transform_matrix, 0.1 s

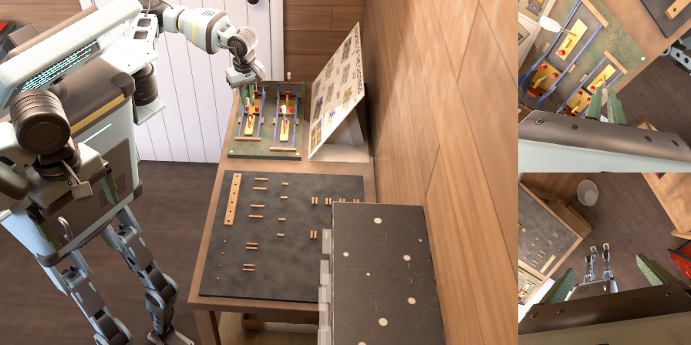R 396 -171 491, 0 0 -100, 0 -100 0, 110. L 106 587 150, 0 0 -100, -47 -88 0, 12. Base. Camera 984 -403 1124, -46 54 -70, 79 61 -5
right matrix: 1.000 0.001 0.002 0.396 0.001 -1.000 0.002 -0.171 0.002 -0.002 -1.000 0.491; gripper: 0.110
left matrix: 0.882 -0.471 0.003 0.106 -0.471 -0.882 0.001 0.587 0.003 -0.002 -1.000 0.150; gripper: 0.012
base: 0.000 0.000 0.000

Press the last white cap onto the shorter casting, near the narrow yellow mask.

left matrix: 0.882 -0.471 0.003 0.106 -0.471 -0.882 0.001 0.587 0.002 -0.002 -1.000 0.145; gripper: 0.000
